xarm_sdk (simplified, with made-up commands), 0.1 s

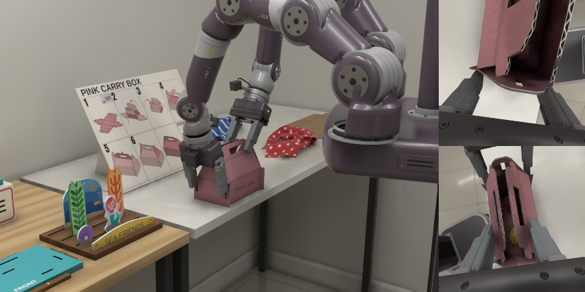R 397 -151 124, 18 54 -82, 95 -31 1, 50. L 440 -24 53, -8 -27 -96, -95 31 0, 79. Base. Camera -20 1342 561, 29 -92 -27, -95 -30 0
right.set_servo_cartesian([397.4, -151.3, 123.8, 179.4, -34.9, 72.4])
right.set_gripper_position(456)
left.set_servo_cartesian([439.6, -24.1, 52.8, -179.8, -16.1, -107.8])
left.set_gripper_position(718)
base.move(0.0, 0.0, 0.0)

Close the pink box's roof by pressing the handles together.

right.set_servo_cartesian([398.1, -151.2, 118.4, 179.4, -34.9, 72.4])
right.set_gripper_position(362)
left.set_servo_cartesian([438.5, -23.9, 47.0, -180.0, -15.7, -107.6])
left.set_gripper_position(724)
base.move(0.0, -0.1, 0.0)
